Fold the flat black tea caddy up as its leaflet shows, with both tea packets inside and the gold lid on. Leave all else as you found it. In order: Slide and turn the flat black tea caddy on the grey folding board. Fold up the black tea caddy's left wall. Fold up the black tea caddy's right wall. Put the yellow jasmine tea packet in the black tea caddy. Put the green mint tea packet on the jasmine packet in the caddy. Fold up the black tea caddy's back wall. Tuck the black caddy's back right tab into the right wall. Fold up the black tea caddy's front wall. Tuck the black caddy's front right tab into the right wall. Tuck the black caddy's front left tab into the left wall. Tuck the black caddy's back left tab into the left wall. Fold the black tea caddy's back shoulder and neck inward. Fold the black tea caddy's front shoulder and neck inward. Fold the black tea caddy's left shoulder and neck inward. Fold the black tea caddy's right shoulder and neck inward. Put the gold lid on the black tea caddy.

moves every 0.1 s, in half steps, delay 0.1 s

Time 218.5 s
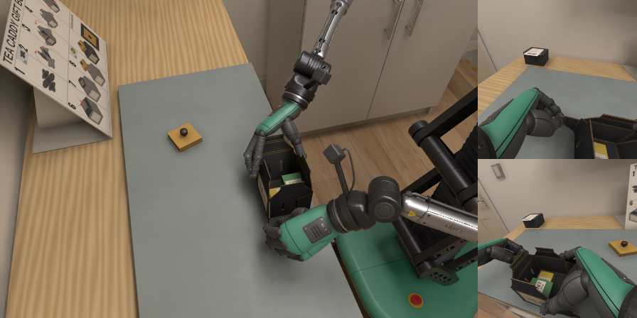C550 R521665380514571431402499479093t516495625i521605624m504599626r488598622l472605602e578615492 L515668349457577548574500567000t514455623i520445625m504450625r488453622l472451609e635638315

L477500518500488500500
L482500522t502490497i500508497m500503499
L491502518500516500500t501497499i500503499m500501500
L500502509500544500500t500501500i500499500m500499500r500499500l500499500
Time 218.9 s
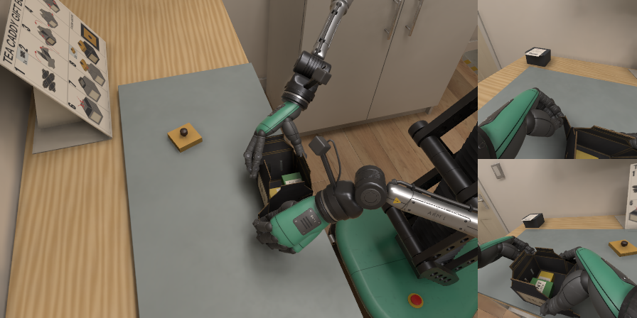C550 R521665380514571431402499479093t515494625i521605624m504599626r488598622l472605602e578615492 L511668353457577547573499568000t515456624i521444626m504450625r488453622l472451609e631639319

R502510499 L508500498500556500500m500499500r500498500l500498500
L512500497500554500500t499499499i500502499m500500499r500499500l500499500
L510500502502548499500t499500499i500502499m500500499
R503508501 L506500508502546499500t499503500i500499499m500496500r500497500l500497500
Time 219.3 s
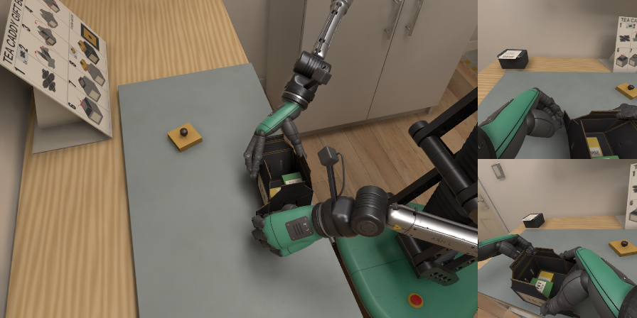C550 R521665380514571431402499479093t515494625i521605624m504598626r488598622l472605602e578615492 L513668353476577559593500538000t515456623i521440626m504449624r488451622l472450609e629630307

L504500513502544499500t500511501i500495499m500489501r500487500l499488500
L503500512500540500500t500512501i500494498m500487501r500488500l500485501
R500508500 L504500507500526500500t501510501r500493499l500489500e481480489
Li500499498r500494500l501494500
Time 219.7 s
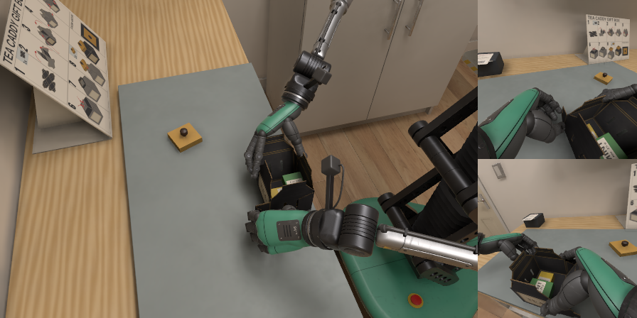C550 R521665380515571431402499478093t515494625i521605625m505598626r488598622l472605602e577615492 L514668356492577563599500513019t515468624i521430625m504437625r488440621l472436610e624625303

Lt500503500r500495500l501497500
L499498498t500504500i500500499m500497500r500493500l501495500
L491498495t500505500i500499499m500496500r500494500l500495500
L485500492501498502500
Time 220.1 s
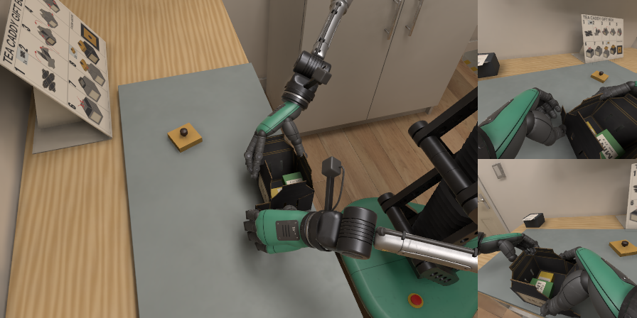C550 R521665380515571431402499478093t515494625i521605625m505598626r488598622l472605602e577615492 L514668355493577563599500512026t515472624i521429624m504434625r488433621l473431609e623624303

L480500490501496502500i501500501
L481502489500494500500t500499500i500499501m500501500r500501500l500501500
L496500491500494500500t500499500i500501501
Rt501512502r500497501 L513500496500494500500t500498500i500503501m500503500r500503500l500503500
